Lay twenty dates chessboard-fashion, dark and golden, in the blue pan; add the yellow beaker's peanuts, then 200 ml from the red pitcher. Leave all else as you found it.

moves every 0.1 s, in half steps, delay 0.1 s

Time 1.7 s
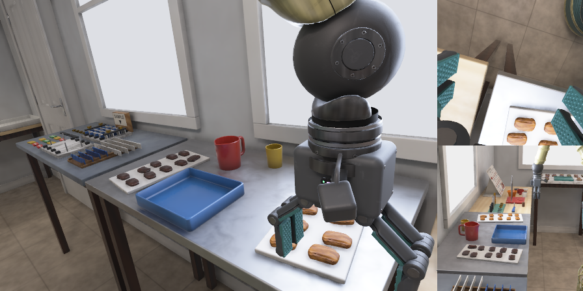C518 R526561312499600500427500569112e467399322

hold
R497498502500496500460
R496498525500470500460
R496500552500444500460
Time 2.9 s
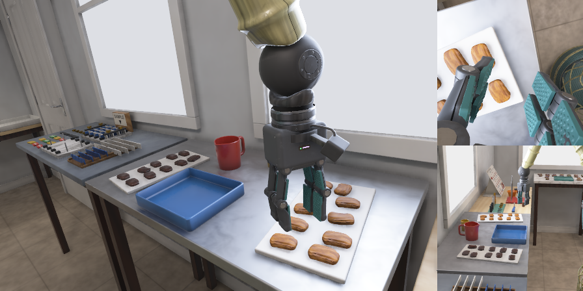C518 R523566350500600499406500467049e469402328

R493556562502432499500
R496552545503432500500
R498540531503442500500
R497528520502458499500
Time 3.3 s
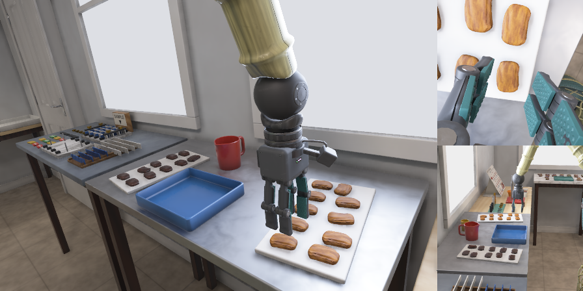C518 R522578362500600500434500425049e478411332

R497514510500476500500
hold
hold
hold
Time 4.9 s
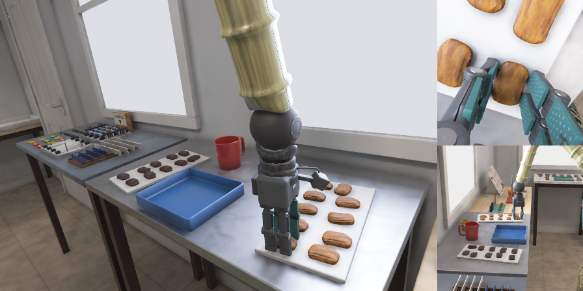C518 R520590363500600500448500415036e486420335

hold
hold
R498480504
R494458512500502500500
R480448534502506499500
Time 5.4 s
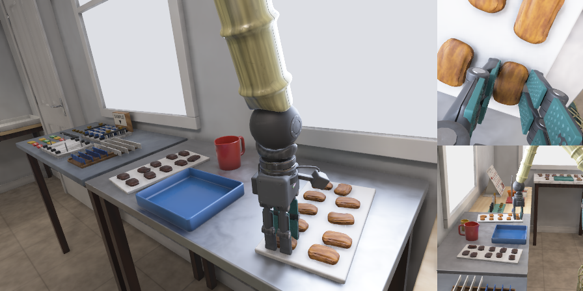C518 R520589364500600500448500415035e485419334

R468452561503508498500
R462468580502506499500
R460486587502508499500e462488573
R460496587503508498500
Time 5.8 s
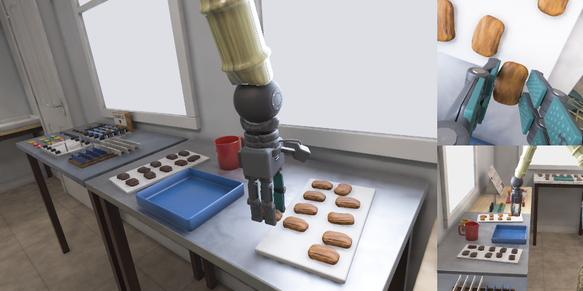C518 R514579376501600502444502417035e477412340

R458498588503508498500
R457500586503508498500
R458502585503508498500
R460502587504508499500
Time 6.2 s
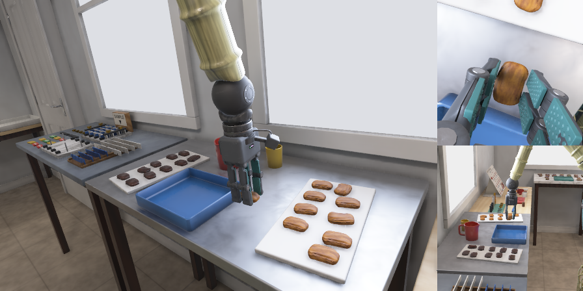C518 R505579395504600503439505421035e469411357

R460502587504508499500
R464504576503508498500
R469504565503506498500
R477506547503506500500
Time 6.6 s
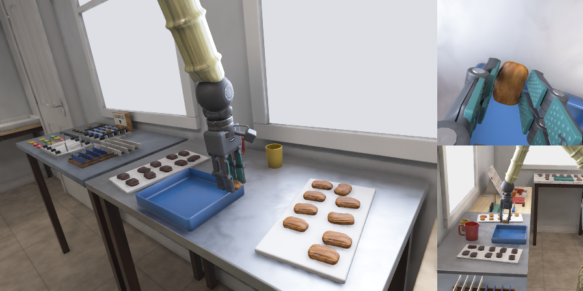C518 R496580413506600505434507425035e460413371

R487508527503506500500
R494506512
hold
hold
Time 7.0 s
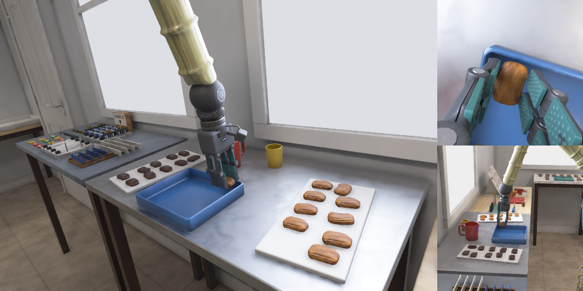C518 R493582420506600506431509428035e458415377

hold
R499526498
R499550498500498500500
R498548501
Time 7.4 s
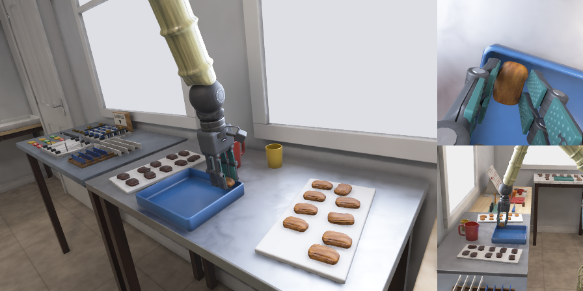C518 R493583420506600506431509428035e459416378

R498530501
R499512498
R499504498500500500504
R500502500
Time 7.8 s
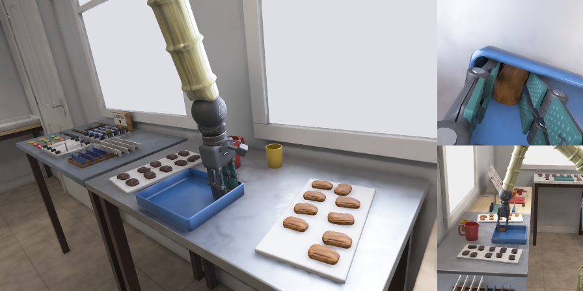C518 R493591420506600506432509427035e461421381

hold
hold
hold
hold
hold
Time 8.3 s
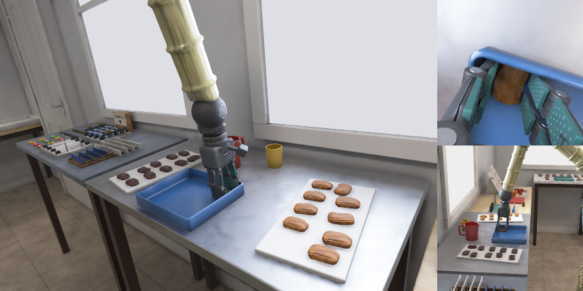C518 R493591420506600506432509427039e462422381

hold
R498498501
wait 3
R500458500
R495422504
R478432521500502500500e452454488
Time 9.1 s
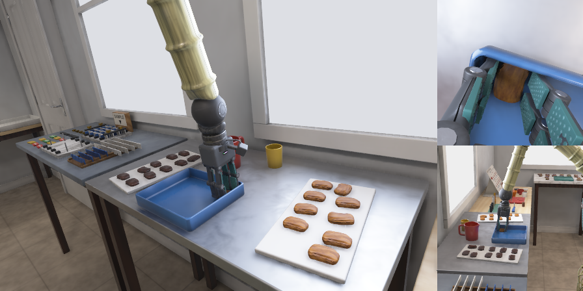C518 R493588420506600506432508427039e460419380

R459464542498504501511e448480523
R441488565497504502500
R431496578497504502500
R425498577
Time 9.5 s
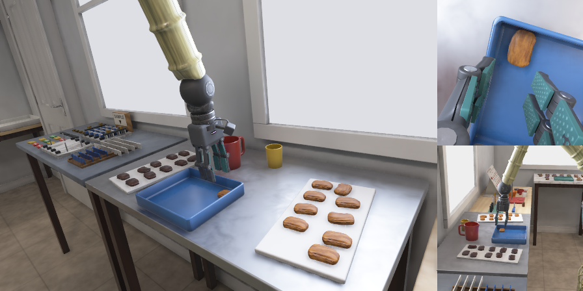C518 R485578429505600505430508429051e449413382

R425498580500504503500
R425502580498504504500
R428504581498504504500
R426504579
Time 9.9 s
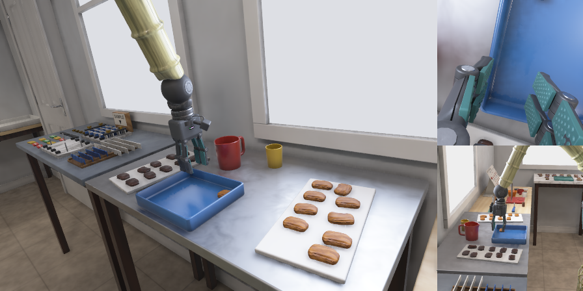C518 R468578446504600503428505431050e436415394

R426504579498504501500e438522548
R425508580500504503500e450526544
R426510579500502503500e481526531
R437512569500504503500e502526523
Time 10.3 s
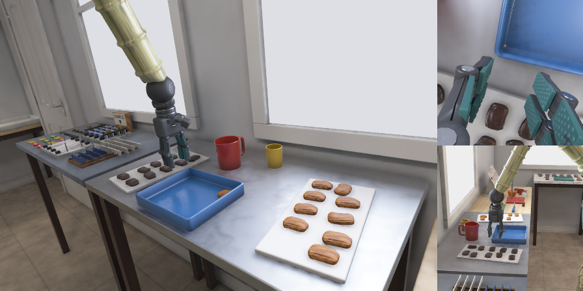C518 R452579464502600502426503433050e424420404

R449514555500504503500e513528518
R464516536500502503500e519528513
R479518523500502503500e524524509
R493512510e518514504
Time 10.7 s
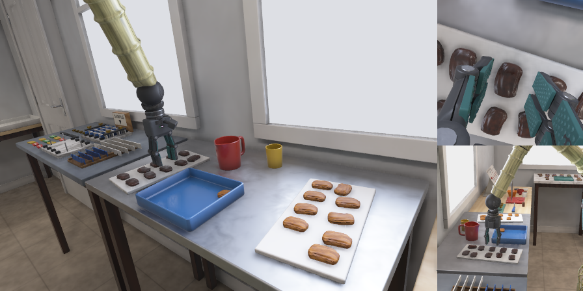C518 R440583476501600500425501434050e425426409

Re508504501
hold
hold
R498522501500498500500e516518505
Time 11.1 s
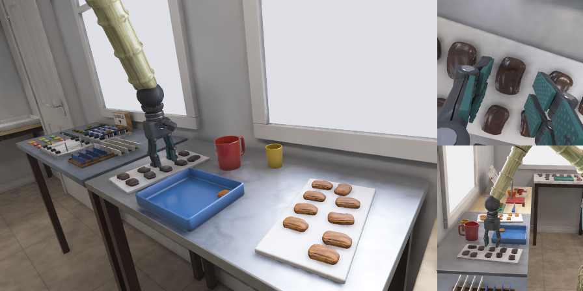C518 R440584478500600500424500435050e427428409

R500542503500496500500e530532510
R501534502e522526509
R500514500
R497502500
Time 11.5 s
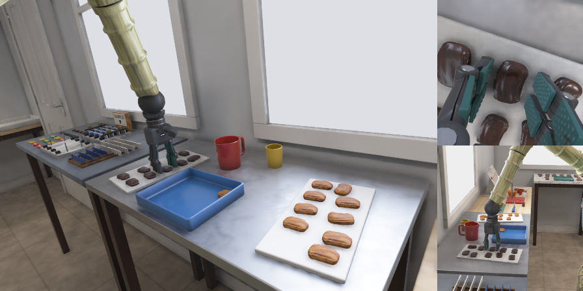C518 R440590478500600500425500433050e431432411

hold
R503500500500500500483
hold
R500500500
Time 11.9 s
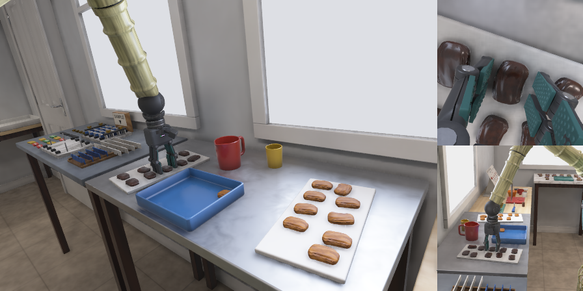C518 R439591478500600500425500433046e431433411

hold
hold
hold
R502478496
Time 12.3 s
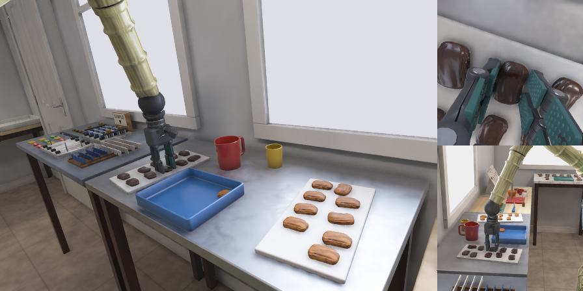C518 R439591478500600500425500433035e431433411

R506454488
R524446462500498500500
R542456432500496500500
R554472418
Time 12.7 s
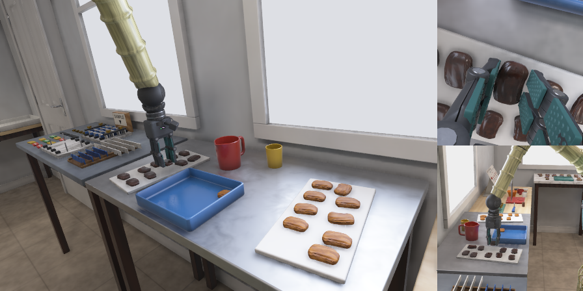C518 R443582472501600500426501433035e433426406

R556488414498498501500
R556498414498496501500
R556498414
R558500410499498498500
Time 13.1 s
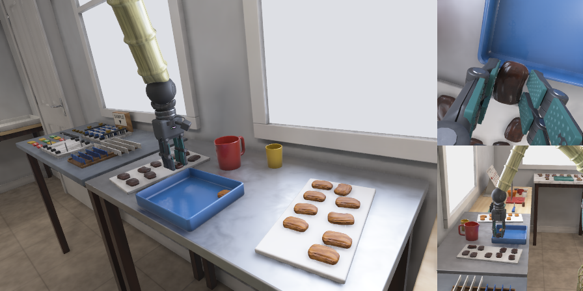C518 R455579453500600500428500431035e442419394

R557502411499496498500
R556502414
R558500413500498500500
R558502410500498500500
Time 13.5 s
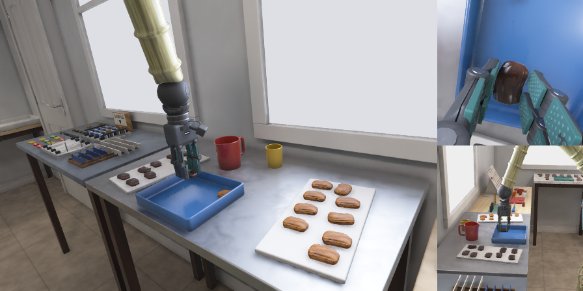C518 R468580434500600501429501429035e452415382

R556502414499496498500
R549504424497496500500
R541504438
R531506455499498498500
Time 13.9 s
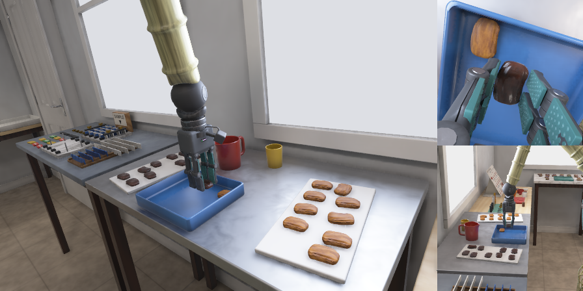C518 R480580416500600500431500428035e462413370

R519508471
R508506487
R500502497
hold
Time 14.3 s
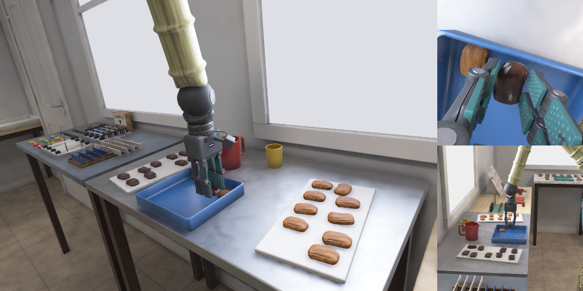C518 R483582411500600500431500427035e465413366

hold
R500526500
R500550500500498500500
R502546503
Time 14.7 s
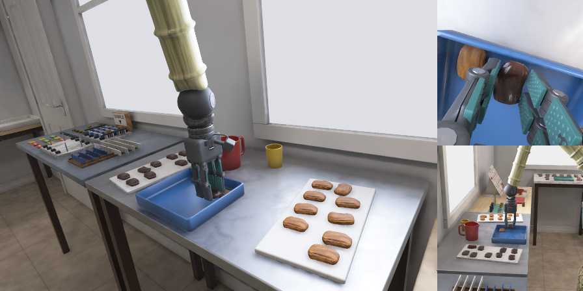C518 R483586410501600500432500427035e465415368

R505526506
R513510515
R522500526
R518494521505500496500
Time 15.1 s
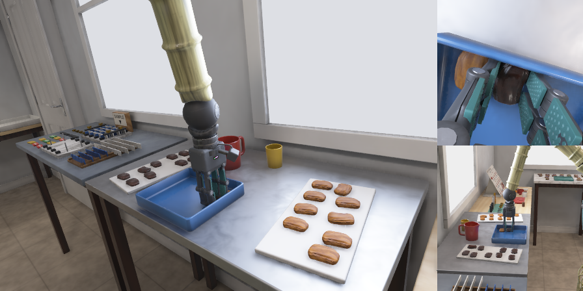C518 R486591413501600500432500427035e468420372

R510492510510500493500
R504492505512500489500
R505496506512500489500
R503500508507500492500
